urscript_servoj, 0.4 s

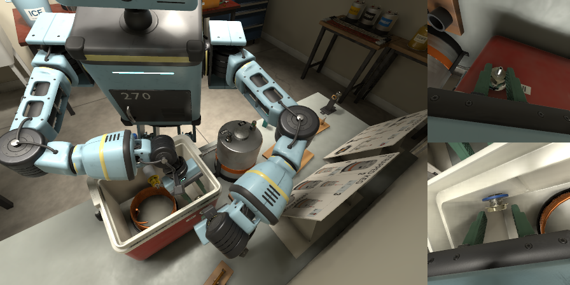R joints 98 4 -97 103 60 -63 80, 387 146 903, 19 42 -89, 45 -84 -30, 45. L joints 106 32 -104 78 117 -91 -106, 458 186 898, -52 -12 -85, 47 -87 -17, 25. Torso joints 456. Base. Camera 703 146 1542, -64 9 -76, 7 100 6
servoj([1.7152, 0.0747, -1.6889, 1.7989, 1.0409, -1.1037, 1.3908]) # right
rq_move(151) # right
servoj([1.8485, 0.5599, -1.8139, 1.3642, 2.0402, -1.5866, -1.8529]) # left
rq_move(197) # left
set_torso([0.456])
set_base([0.000, 0.000, 0.0000])

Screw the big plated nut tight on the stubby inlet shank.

servoj([1.7362, 0.0329, -1.7013, 1.7831, 1.0398, -1.1669, 1.3981]) # right
rq_move(209) # right
servoj([1.8521, 0.4648, -1.8407, 1.2654, 2.0324, -1.7128, -1.7853]) # left
rq_move(254) # left
set_base([0.000, 0.000, 0.0003])
